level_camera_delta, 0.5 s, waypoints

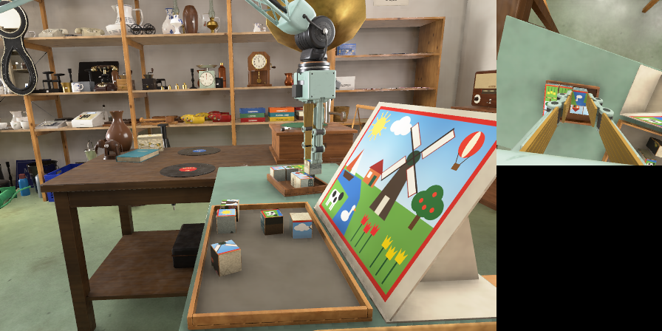R 190 200 954, 1 100 0, 22 0 -98, 39. Camera 307, -1 24 97, 100 3 0

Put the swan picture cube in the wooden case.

R498513502500500501491
